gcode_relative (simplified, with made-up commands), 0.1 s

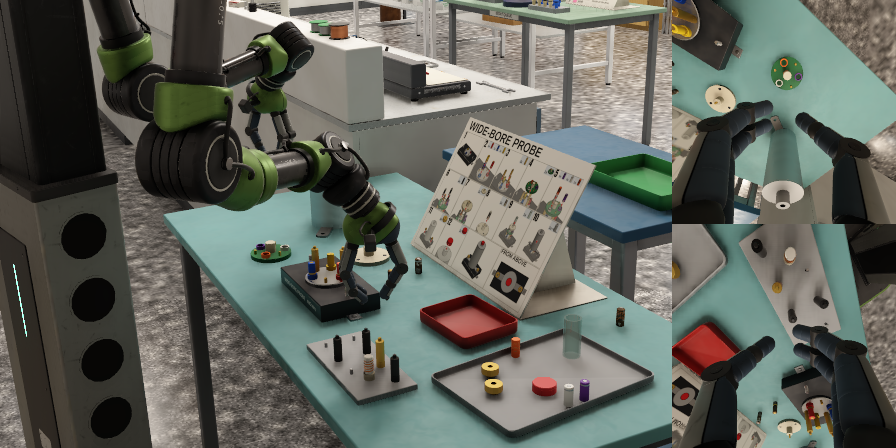R 331 -174 881, 0 1 -100, -81 58 0, 19, tips 0 -19 146, 12 18 147, -12 18 146. L 477 326 988, 0 0 -100, -26 97 0, 25, tips 0 22 146, 12 -20 147, -12 -20 147. Base. Camera -549 -1254 1511, 56 75 -34, 79 -61 -5

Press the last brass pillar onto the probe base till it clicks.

T1 G91 G1 X-7.0 Y-11.8 Z-4.9 A0.1 B0.1 C-2.5 S19.4
